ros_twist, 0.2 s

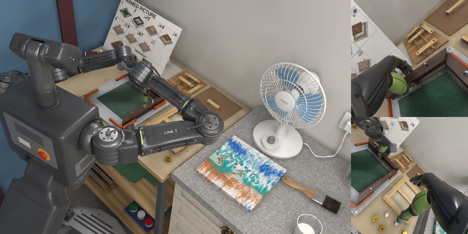R 412 -138 201, 0 0 -100, 100 0 0, 96, tips 15 -12 123, 21 106 124, 4 106 125, -13 107 122, -28 104 102. L 620 42 52, 0 0 -100, -96 26 0, 21, tips 16 -30 125, 24 -66 125, 6 -65 125, -10 -43 56, -22 -42 51. Base. Camera -531 -720 1191, 64 32 -70, 52 -85 8

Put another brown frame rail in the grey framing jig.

right_twist: {linear: {x: 0.000, y: 0.000, z: 0.000}, angular: {x: 0.00, y: 0.00, z: 0.00}}
right_gripper: {position: 0.096}
right_thumb: {thumb_x: 0.000, thumb_y: 0.000, thumb_z: 0.000}
right_index: {index_x: 0.000, index_y: 0.000, index_z: 0.000}
right_middle: {middle_x: 0.000, middle_y: 0.000, middle_z: 0.000}
right_ring: {ring_x: 0.000, ring_y: 0.000, ring_z: 0.000}
right_little: {little_x: 0.000, little_y: 0.000, little_z: 0.000}
left_twist: {linear: {x: -0.006, y: 0.001, z: -0.014}, angular: {x: 0.00, y: 0.00, z: 0.00}}
left_gripper: {position: 0.006}
left_thumb: {thumb_x: 0.000, thumb_y: 0.000, thumb_z: 0.000}
left_index: {index_x: 0.000, index_y: 0.000, index_z: 0.000}
left_middle: {middle_x: 0.000, middle_y: 0.000, middle_z: 0.000}
left_ring: {ring_x: 0.000, ring_y: 0.000, ring_z: 0.000}
left_little: {little_x: 0.000, little_y: 0.000, little_z: 0.000}
cmd_vel: {linear: {x: 0.000, y: 0.000}, angular: {z: 0.00}}
